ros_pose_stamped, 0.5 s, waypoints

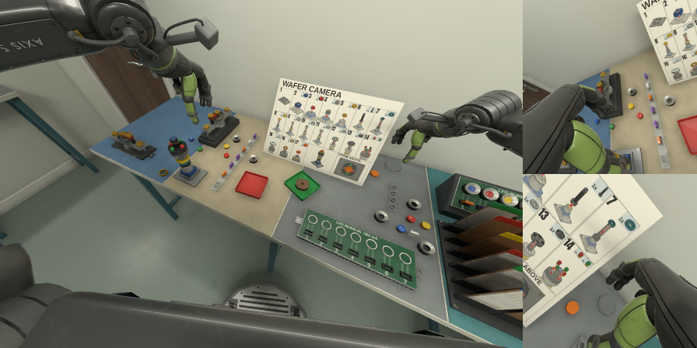R 561 -402 161, 0 -4 -100, 100 -8 0, 74, tips 15 3 124, 24 92 125, 6 91 125, -10 40 66, -22 39 60. L 482 198 313, 0 0 -100, -100 1 0, 63, tips 15 -7 125, 24 -85 126, 6 -86 126, -10 -41 66, -22 -39 60. Base. Head 6 50. Camera 99 7 546, 63 6 -77, 10 -99 0
right_pose: {position: {x: 0.5608, y: -0.4021, z: 0.1613}, orientation: {x: 0.733, y: 0.680, z: -0.012, w: 0.014}}
right_gripper: {position: 0.0739}
right_thumb: {thumb_x: 0.0150, thumb_y: 0.0026, thumb_z: 0.1241}
right_index: {index_x: 0.0237, index_y: 0.0916, index_z: 0.1253}
right_middle: {middle_x: 0.0063, middle_y: 0.0912, middle_z: 0.1252}
right_ring: {ring_x: -0.0099, ring_y: 0.0401, ring_z: 0.0660}
right_little: {little_x: -0.0215, little_y: 0.0388, little_z: 0.0596}
left_pose: {position: {x: 0.4819, y: 0.1981, z: 0.3132}, orientation: {x: 0.705, y: -0.709, z: -0.001, w: 0.000}}
left_gripper: {position: 0.0634}
left_thumb: {thumb_x: 0.0153, thumb_y: -0.0073, thumb_z: 0.1245}
left_index: {index_x: 0.0239, index_y: -0.0855, index_z: 0.1256}
left_middle: {middle_x: 0.0062, middle_y: -0.0859, middle_z: 0.1256}
left_ring: {ring_x: -0.0098, ring_y: -0.0405, ring_z: 0.0656}
left_little: {little_x: -0.0217, little_y: -0.0387, little_z: 0.0597}
base: {forward: 0.0000, left: 0.0000, turn_left: 0.000}
head: {pan: 0.101, tilt: 0.880}

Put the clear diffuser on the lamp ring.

right_pose: {position: {x: 0.6408, y: -0.4765, z: 0.0883}, orientation: {x: 0.805, y: 0.593, z: 0.004, w: 0.006}}
right_gripper: {position: 0.0736}
right_thumb: {thumb_x: 0.0151, thumb_y: 0.0027, thumb_z: 0.1240}
right_index: {index_x: 0.0237, index_y: 0.0918, index_z: 0.1253}
right_middle: {middle_x: 0.0064, middle_y: 0.0911, middle_z: 0.1252}
right_ring: {ring_x: -0.0099, ring_y: 0.0400, ring_z: 0.0660}
right_little: {little_x: -0.0213, little_y: 0.0389, little_z: 0.0597}
left_pose: {position: {x: 0.4821, y: 0.1980, z: 0.3131}, orientation: {x: 0.705, y: -0.709, z: -0.001, w: 0.002}}
left_gripper: {position: 0.0632}
left_thumb: {thumb_x: 0.0150, thumb_y: -0.0071, thumb_z: 0.1245}
left_index: {index_x: 0.0239, index_y: -0.0853, index_z: 0.1256}
left_middle: {middle_x: 0.0062, middle_y: -0.0858, middle_z: 0.1257}
left_ring: {ring_x: -0.0098, ring_y: -0.0404, ring_z: 0.0652}
left_little: {little_x: -0.0215, little_y: -0.0388, little_z: 0.0598}
